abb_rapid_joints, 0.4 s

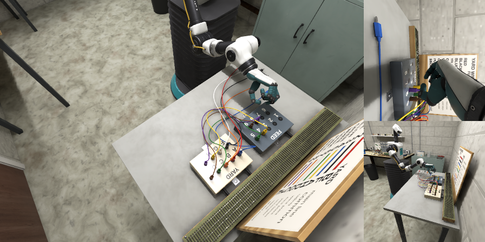R joints 41 10 90 6 -58 -49, 701 -337 90, 57 -51 -64, 78 59 23, 5, tips 18 33 106, 18 62 108, 7 43 74, -10 41 66, -21 39 59. Torso joints 270. Base. Camera 829 -791 694, -40 26 -88, 62 78 -5
MoveAbsJ [40.9,10.0,90.3,6.0,-57.5,-49.2], vmax, fine, tool0;
g_MoveTo 5.1;
Set_thumb [17.7,32.6,106.5];
Set_index [17.8,62.1,107.8];
Set_middle [6.6,43.3,73.9];
Set_ring [-9.6,40.7,65.7];
Set_little [-21.4,38.9,59.1];
Set_torso [269.6];
Set_base [0.0,0.0,0.0];

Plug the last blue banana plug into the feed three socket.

MoveAbsJ [45.5,7.3,90.2,8.1,-76.0,-25.7], vmax, fine, tool0;
Set_thumb [17.3,31.8,105.9];
Set_index [17.6,61.8,107.7];
Set_middle [6.6,43.4,74.1];
Set_ring [-9.6,40.0,65.8];
Set_little [-20.9,39.6,58.6];
Set_base [0.0,0.1,0.0];
